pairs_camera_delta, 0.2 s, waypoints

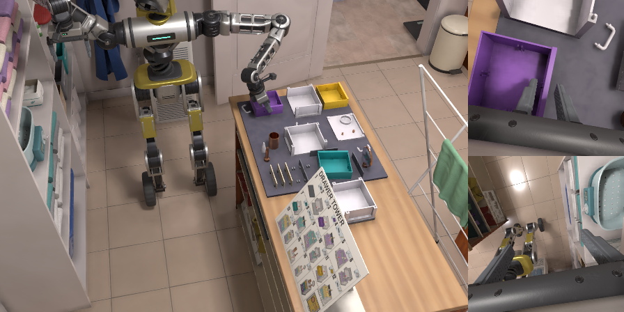R -591 -367 1848, 1 69 73, -98 15 -13, 110. L 153 -217 2250, 42 55 72, 22 71 -67, 30. Base. Camera 1547, -1 -69 -73

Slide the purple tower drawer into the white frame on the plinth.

R: position x=+0 y=+0 z=+0 | L: position x=+0 y=+1 z=+1 rotation rx=-0.1 ry=+0.0 rz=+0.0
